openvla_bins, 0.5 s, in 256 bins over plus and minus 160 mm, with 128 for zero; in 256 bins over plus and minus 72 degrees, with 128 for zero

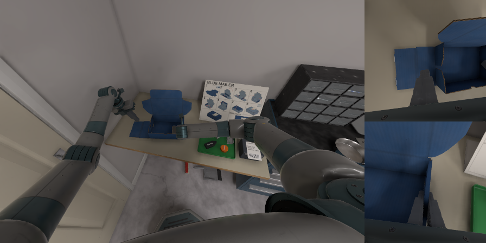R 7 50 948, 2 -1 100, 100 3 -2, 9. L -303 -13 891, 30 49 82, 95 -25 -20, 0. Base. Head -12 50. Camera 795, 0 -64 -77

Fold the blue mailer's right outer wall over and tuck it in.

127 129 128 128 128 128 9 77 157 176 138 112 151 0 128 128 128 128 128
